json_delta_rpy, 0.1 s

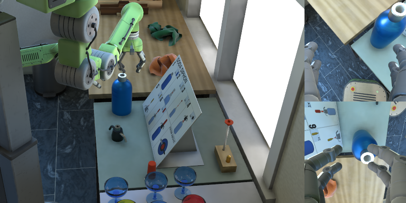R 511 -75 993, 0 0 -100, -68 74 0, 43, tips 18 -30 147, 18 29 147, -18 32 146, -18 -34 146. L 391 65 956, 62 12 -77, 6 -99 -10, 126, tips 18 74 147, 18 -74 147, -18 -74 147, -18 74 147. Base. Camera -780 -1073 1997, 67 46 -58, 59 -80 5

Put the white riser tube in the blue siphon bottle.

{"right": {"position": {"x": 1.4, "y": -22.6, "z": 6.6}, "rotation": {"roll": 0.1, "pitch": 0.0, "yaw": 1.2}, "grip": 0.35}, "left": {"position": {"x": 0.9, "y": 0.1, "z": -6.4}, "rotation": {"roll": 1.1, "pitch": -3.9, "yaw": -0.1}}}
